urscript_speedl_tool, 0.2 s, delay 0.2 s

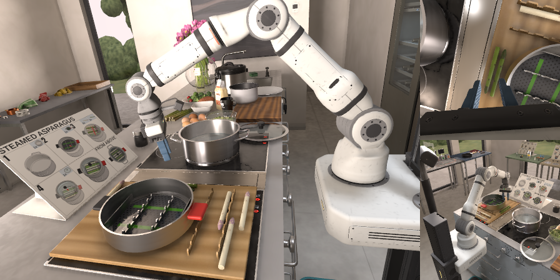R -177 351 755, 14 99 8, 11 7 -99, 34. Base. Camera 1419, -4 39 92, 99 11 0

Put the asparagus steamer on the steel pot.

speedl(in_tool([-0.051, 0.045, 0.003, -0.12, -0.03, 0.15]), a=5)
rq_move(176)
set_base([0.000, 0.000, 0.00])
